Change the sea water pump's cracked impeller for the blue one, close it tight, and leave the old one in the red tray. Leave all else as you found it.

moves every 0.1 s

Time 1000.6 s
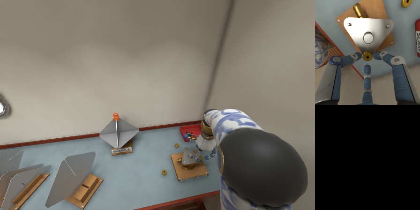C533 R555638345500600500565500576033t500476646i521513646m479512646e534541274

R500500500499448500500
R499500500499448500500
R500500500499449501500
R500500500499448501500
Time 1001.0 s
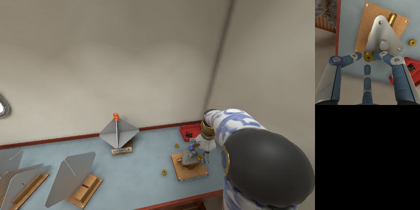C533 R555638345500600500492500600033t500476646i521513646m479512646e535541274

R500500500500448500500
R500500500500448500500
R500500500499448500500
R500500500499448500500
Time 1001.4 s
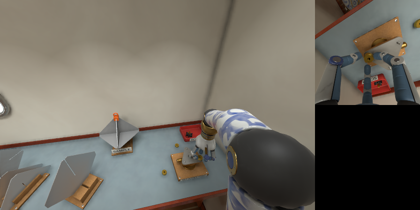C533 R555638345500600500430500572033t500476646i521513646m479512646e537540274

R500499500500448500500
R500499500500448500500
R500500500499448500500
R500500500499448500500
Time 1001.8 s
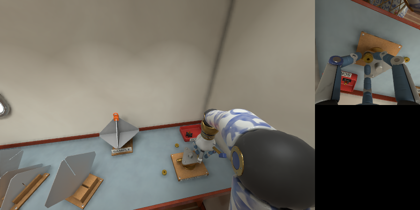C533 R555638345500600500400500491033t500476646i521513646m479512646e539540273

R500500500500448500500
R500500500500448500500e499500500
R500500500499449500500
R500500500499457500500
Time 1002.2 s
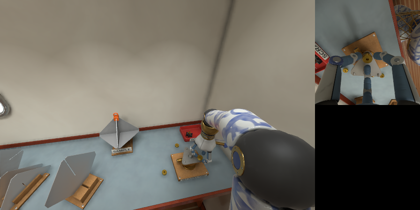C533 R555638345500600500435500424033t500476646i521513646m479512646e539540273

R500500499500465500500
R500500499500469500500
R500501500500475500500e512499499
R500501501500483500500e521500498
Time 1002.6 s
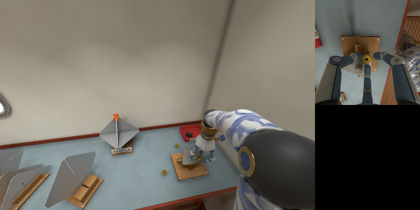C533 R555639345500600500472500404033t500476646i521513646m479512646e542540273

R501500500500489501500e524500497
R499499500500490501500e524501497
R499499500500490500500e524502497
R499499500500490500500e524503497
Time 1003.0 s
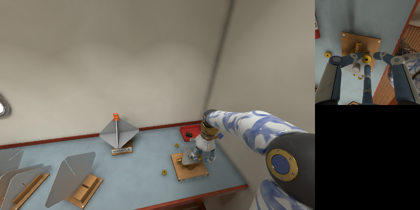C533 R555638345501600500487500401033t500476646i521513646m479512646e552540272

R499499500500490501500e524504498
R499500501500490501500e524505499
R499500501500489501500e524505499
R499500500500489501500e523506499
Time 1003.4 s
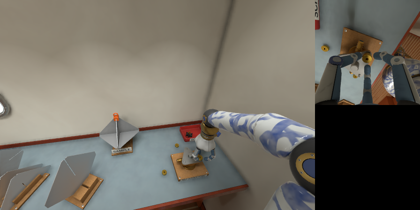C533 R555638345500600500503500400033t500476646i521513646m479512646e563542271

R499501500500488500500e527509500
R499502500500485500500e535514502
R500501500500487500500e531513502
hold
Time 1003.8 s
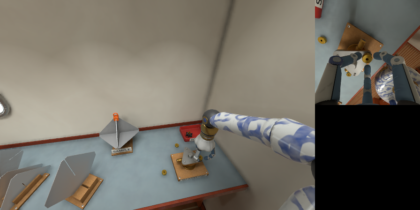C533 R555639345500600500521500402033t500476646i521513646m479512646e575547272

R499500500500498500500
hold
hold
R500504500t500504500i497497500m503498500e505503502
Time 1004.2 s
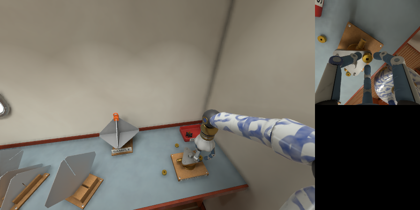C533 R555639345501600500522500402033t500476646i521513646m479512646e576548272

R500506500e508505503
R500504501t500504500i497498500
Rt500504500i496498500m503498500
R500500500t500504500m503498500
Rt500499500i501500500m503498500
